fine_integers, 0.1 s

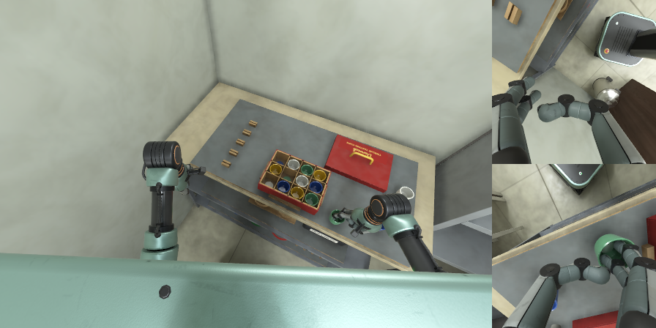R 323 -383 914, 0 0 -100, 71 71 0, 13, tips 0 27 101, 12 67 147, -12 48 147. L 403 214 1038, 7 0 -100, -98 -18 -7, 19, tips 0 -26 99, 12 -66 146, -12 -59 147. Base. Camera 121 2 1678, 52 2 -85, 4 -100 0
32251,-38279,91424,-12031,-28985,26,1346,0,2693,10133,1152,6703,14693,-1151,4796,14669,40258,21437,103784,-23770,19835,-852,1939,0,-2600,9945,1151,-6575,14614,-1152,-5924,14660,0,0,0

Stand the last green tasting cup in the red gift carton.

32247,-38262,91820,-12032,-28986,28,1363,0,2692,10112,1151,7692,14328,-1151,3842,14646,40264,21447,103779,-23774,19836,-874,1988,0,-2538,9823,1151,-6533,14606,-1151,-5903,14667,-10,5,2
